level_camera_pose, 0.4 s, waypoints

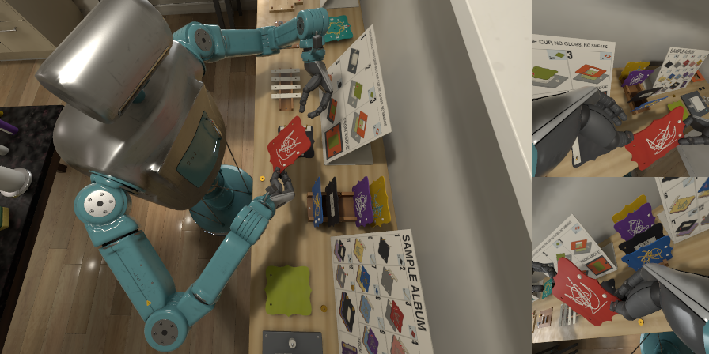R -3 664 238, -9 32 94, 73 67 -16, 0, tips 16 40 124, 21 51 125, 7 51 125. L 86 616 410, -48 50 -72, -81 -57 14, 22, tips 15 -28 124, 21 -65 125, 4 -65 126. Base. Camera 1718, -6 95 32, 100 6 0
R499666309491532594573567484000t500500500i500500500m500500500 L521654353452550428419443514022t500500500i500500500m500500500 B500500500

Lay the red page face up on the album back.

R501675321496525597553583481000t504532482i498478487m499489494 L525665369456574450411472536022
